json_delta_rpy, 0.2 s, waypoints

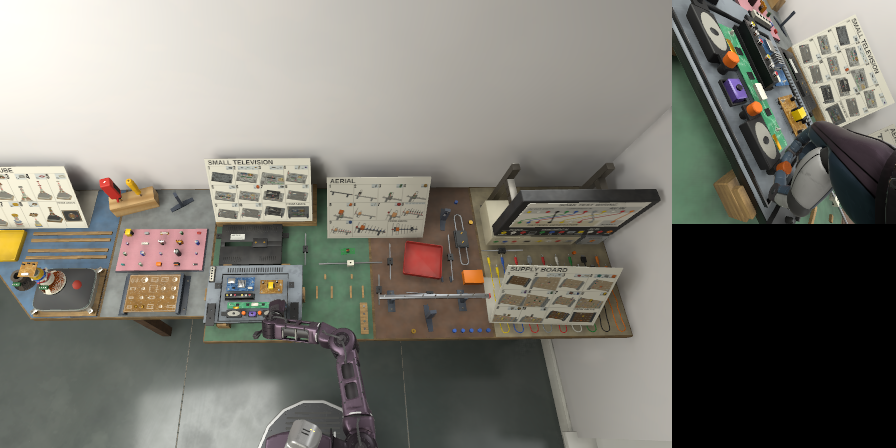R 535 107 846, 3 -27 -96, 96 27 -4, 4, tips 15 27 90, 15 48 91, 6 38 53, -8 36 47, -18 35 43. Base. Camera 130 -82 2472, 43 -1 -90, -1 -100 1

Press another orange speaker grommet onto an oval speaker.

{"arm": {"position": {"x": -0.3, "y": -0.1, "z": -1.1}, "rotation": {"roll": 0.0, "pitch": 0.1, "yaw": 0.0}, "thumb": {"thumb_x": 0.0, "thumb_y": -1.0, "thumb_z": 0.0}, "index": {"index_x": 0.0, "index_y": 1.0, "index_z": 0.0}, "middle": {"middle_x": 0.0, "middle_y": 0.0, "middle_z": -0.1}, "ring": {"ring_x": -0.1, "ring_y": 0.1, "ring_z": -0.3}, "little": {"little_x": 0.3, "little_y": 0.1, "little_z": 0.0}}, "base": {"forward": 0.1, "left": 0.0, "turn_left": 0.0}}
